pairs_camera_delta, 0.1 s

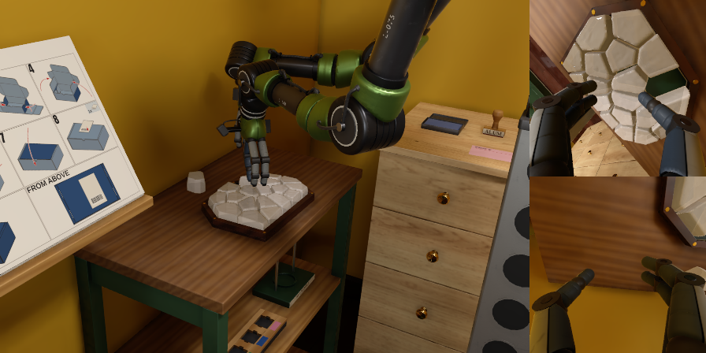R -44 -105 1555, -5 91 42, -30 39 -87, 66, tips 0 -42 145, 12 41 147, -12 41 147. L -24 1 1343, 4 99 13, -28 -12 95, 58, tips 0 38 145, 12 -37 146, -12 -37 147. Base. Camera 641, 4 -91 -42

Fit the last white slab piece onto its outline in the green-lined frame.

R: position x=-39 y=+20 z=-39 rotation rx=+1.0 ry=-11.6 rz=-1.4 grip=+1 thumb thumb_x=+0 thumb_y=+0 thumb_z=+0 index index_x=+0 index_y=+0 index_z=+0 middle middle_x=+0 middle_y=+0 middle_z=+0 | L: position x=+39 y=-3 z=-48 rotation rx=+6.2 ry=-0.4 rz=+1.4 grip=-1 index index_x=+0 index_y=+0 index_z=+0 middle middle_x=+0 middle_y=+0 middle_z=+0 | base forward=+0 left=+0 turn_left=+0.0
